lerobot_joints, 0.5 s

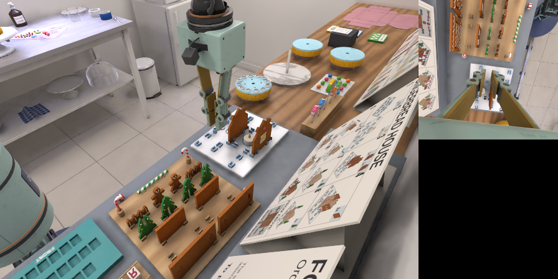R joints 45 31 103 1 45 134, 562 -522 1088, 2 0 -100, -1 100 0, 18. Torso joints 160. Base. Camera 178 -880 1494, 52 53 -67, 67 -74 -6
{"j1.pos": 44.7, "j2.pos": 30.9, "j3.pos": 103.3, "j4.pos": 0.8, "j5.pos": 45.0, "j6.pos": 134.1, "grip.pos": 10, "t1.pos": 159.6, "forward.pos": 0.0, "left.pos": 0.0, "turn_left.pos": 0.0}

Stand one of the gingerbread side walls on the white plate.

{"j1.pos": 54.7, "j2.pos": 28.7, "j3.pos": 112.5, "j4.pos": 0.1, "j5.pos": 38.6, "j6.pos": 125.6, "grip.pos": 10, "t1.pos": 159.6, "forward.pos": 0.2, "left.pos": 0.0, "turn_left.pos": 0.0}
